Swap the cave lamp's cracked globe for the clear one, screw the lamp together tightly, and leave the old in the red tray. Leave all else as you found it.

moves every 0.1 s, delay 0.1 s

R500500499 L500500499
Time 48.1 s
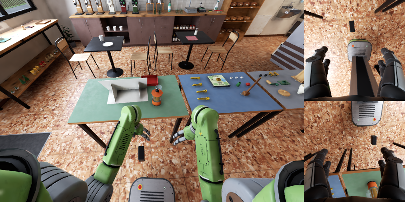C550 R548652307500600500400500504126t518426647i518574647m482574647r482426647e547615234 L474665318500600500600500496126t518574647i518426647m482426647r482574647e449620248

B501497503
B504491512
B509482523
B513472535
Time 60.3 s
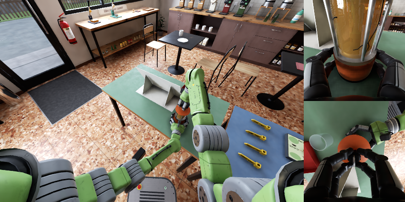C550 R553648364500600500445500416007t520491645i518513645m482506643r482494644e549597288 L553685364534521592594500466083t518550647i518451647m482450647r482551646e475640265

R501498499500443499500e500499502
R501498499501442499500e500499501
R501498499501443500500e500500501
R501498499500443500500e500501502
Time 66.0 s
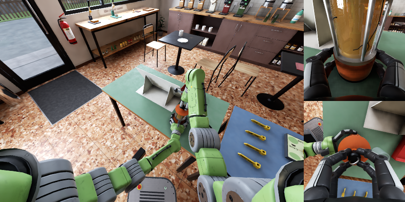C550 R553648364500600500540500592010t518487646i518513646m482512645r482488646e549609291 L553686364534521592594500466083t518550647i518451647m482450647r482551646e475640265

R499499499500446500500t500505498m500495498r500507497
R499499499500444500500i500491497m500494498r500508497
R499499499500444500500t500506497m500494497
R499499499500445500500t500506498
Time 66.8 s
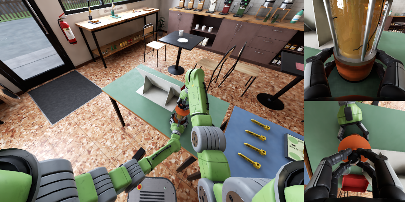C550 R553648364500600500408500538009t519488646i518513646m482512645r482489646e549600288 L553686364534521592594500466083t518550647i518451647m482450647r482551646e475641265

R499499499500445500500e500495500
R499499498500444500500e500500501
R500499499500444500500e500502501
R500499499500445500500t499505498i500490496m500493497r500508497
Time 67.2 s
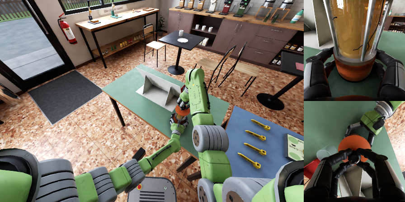C550 R553648364500600500415500447009t519488646i518513646m482512645r482488646e549598288 L553686364534521592594500466083t518550647i518451647m482450647r482551646e475641265

R500499498500445500500i500489496m500492497r500509497e500499501
R500499499500444500500t499506498e500501501
R500499499500444500500r500509496e500501501
R500499499501444500500i500490496e500500500
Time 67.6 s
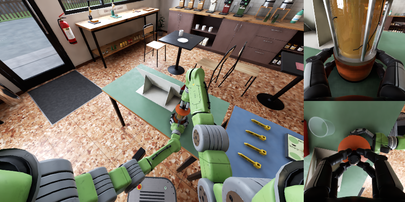C550 R553648364500600499483499401009t518488646i518513646m482512645r482489646e549597288 L553685364534521592594500466083t518550647i518451647m482450647r482551646e475641265

R500499499501445500500t500505498i500491496m500493497r500508497e500500500
R500499499500444500500e500501501
R500499499500444499500t500504498i500492497m500494498r500507498e500500502
R500499499500444500500e500499501
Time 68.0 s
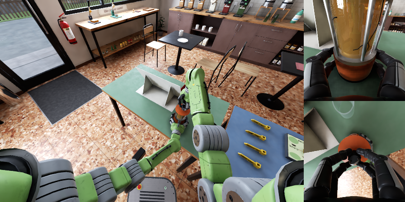C550 R553648364500600500553500415009t518488646i518512646m482512645r482488646e549597288 L553685364534521592594500466083t518550647i518451647m482450647r482551646e475641265

R500499499500445500500m500495498r500507497e500501501
R500499499500445500500m500494498
R500499499500444500500e500499501
R500499499500448500500t500506498i500491496m500493497r500509496 Le501497501
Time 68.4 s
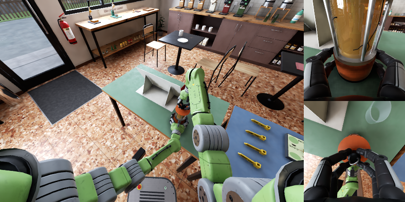C550 R553648364500600500599500484009t518487646i518512646m482512645r482488646e549597288 L553685364534521592594500466083t518550647i518451647m482450647r482551646e475641265

R500499499500467500500i500490496m500492497r500510496
hold
hold
Rt499505498i500493497m500495498r500508497
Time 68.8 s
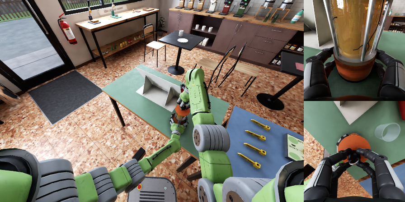C550 R553648364500600500594500533009t519487646i518512645m482511645r482488646e549596288 L553686364534521592594500466083t518550647i518451647m482450647r482551646e475641265

Rt500503499i500496499m500498499r500504499
R499499500501502500500t500501500i500499500m500499500r500502500
R499499499501505500500t500499500i500501500m500501500r500499500
R499500499500512500500t500499500
R499500499500522500500t500498500i500502500m500501500r500498500
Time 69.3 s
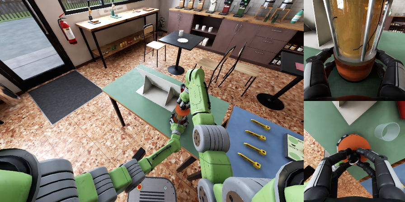C550 R553648364500600500596500529011t519486646i518513646m482512645r482487646e549596287 L553686364534521592594500466083t518550647i518451647m482450647r482551646e475641265

R499500499500537500500t500498500i500503500m500502500r500497500
R499500499500551500500t500494500i500507500m500506500r500493500
R499499499500557500500t500494499i500507500m500508500r500491500
R499499499500558500500t500495500i500506501m500507501r500491501
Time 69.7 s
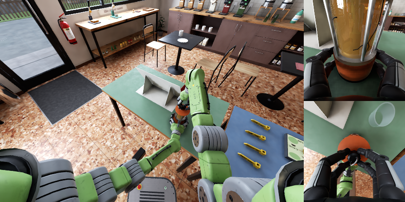C550 R553648364500600500597500476017t519483646i518516646m482515645r482484646e549599288 L553686364534521592594500466083t518550647i518451647m482450647r482551646e475641265

R499499499500558500500m500504501r500496500
R499500499500558500500
R499500499500558500500r500501500
R499499499500558500500
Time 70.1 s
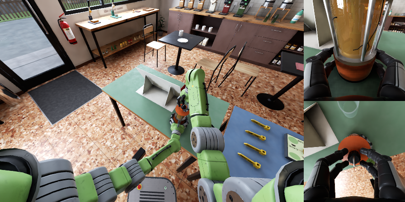C550 R553649364500600500534500406028t519478646i518522647m482522646r482477646e549606289 L553686364534521592594500466083t518550647i518451647m482450647r482551646e475641265

R499499499500558500500
R499499499500558500500e500504503
R499499499500558500500e500499502
R499499499500558500500e500499502
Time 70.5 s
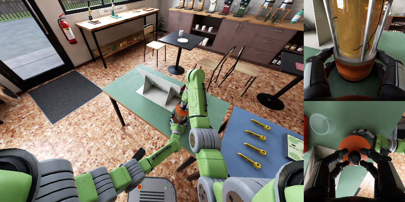C550 R553648364500600501449500414028t519478646i518522647m482522646r482478646e549608290 L553686364534521592594500466083t518550647i518451647m482450647r482551646e475641265

R500500499500558500500e500501502
R500499499500558500500e500500502
R499499499500558500500e500499502
R499499499500558500500e500499502
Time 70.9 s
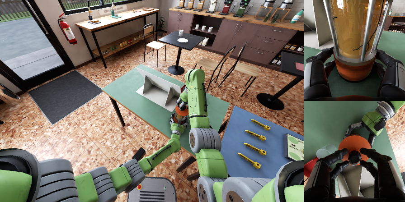C550 R553649364500600500403500474028t519478646i518522647m482522646r482478646e549608290 L553686364534521592594500466083t518550647i518451647m482450647r482551646e475641265

R499499499500558500500e500499501 Li499539493m499540493r499459494
R499499499500558500500e500500502
R499499499500558500500e500500502
R499499499500558500500e500500501
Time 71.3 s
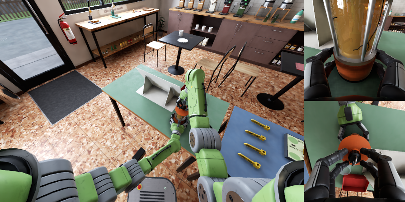C550 R553648364500600500425500566028t519478646i518522647m482522646r482478646e549608290 L553686364534521592594500466083t518550647i518451647m482450647r482551646e475641265

R499499499501558500500e500500500
R499499499501558500500e500500500
R499499499500558500500e500500501
R499499499500554500500e500500502
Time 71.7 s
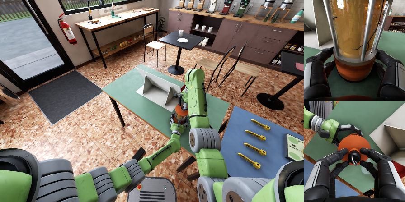C550 R553648364500600500492500600028t519478646i518522647m482522646r482478646e549608290 L553686364534521592594500466083t518550647i518451647m482450647r482551646e475641265

R499499499500534500500
hold
hold
R500500499501500500500
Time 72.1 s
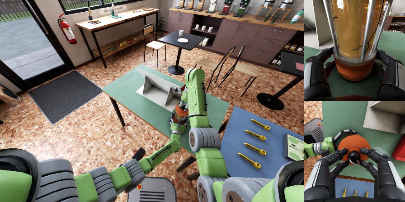C550 R553648364500600500543500590028t519478646i518522647m482522646r482478646e549608291 L553686364534521592594500466083t518550647i518451647m482450647r482551646e475641265

hold
hold
Rt500502500i500497500m500498500r500502500
Rt500505500i500495500m500496500r500505500
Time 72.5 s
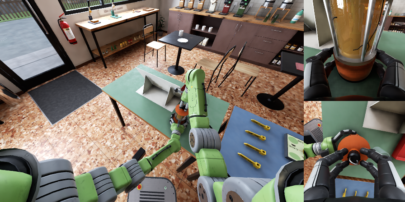C550 R553648364500600500543500590028t519478646i518522647m482522646r482478646e549609290 L553686364534521592594500466083t518550647i518451647m482450647r482551646e475641265

Ri500495500
Rt500505500i500495500m500496500r500505500
Rt500505500i500496500m500496500r500505500
Rm500496500
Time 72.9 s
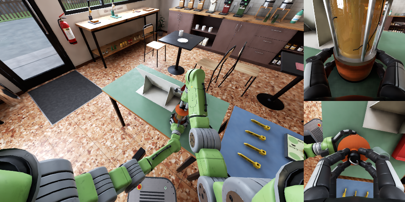C550 R553648364500600500543500590017t519483646i518516647m482518646r482483646e549609290 L553686364534521592594500466083t518550647i518451647m482450647r482551646e475641265

Rt500502499i500497499r500503499
Rt500507497i500488495m500489496r500511495
R499499499500496500500t500508497i500487495r500512495
R499499499500477500500t500508497i500487495m500490495r500512495
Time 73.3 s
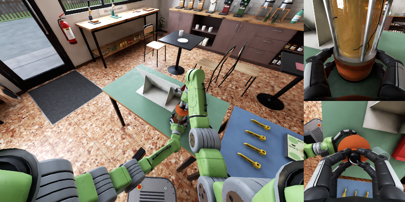C550 R553649364500600500543500591010t519487646i518513646m482512645r482487646e549609290 L553686364534521592594500466083t518550647i518451647m482450647r482551646e475641265

R499498499500456500500
R499498499500446500500m500493497e500486498 Le500501501
R499498499500444500500i500487495m500492497r500512495
R499498498500444499500t499507497r500513495
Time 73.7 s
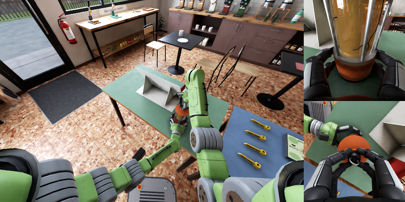C550 R553649364500600500479500598008t519488645i518512646m482511644r482487645e549606289 L553686364534521592594500466083t518550647i518451647m482450647r482551646e475641265

R499498498500444499500i500486494m500491496
R499498499500444500500i500487494m500491496r500512495
R500498499500444500500m500492497r500511496
R500498499500445500500t500506497i500488495r500510496
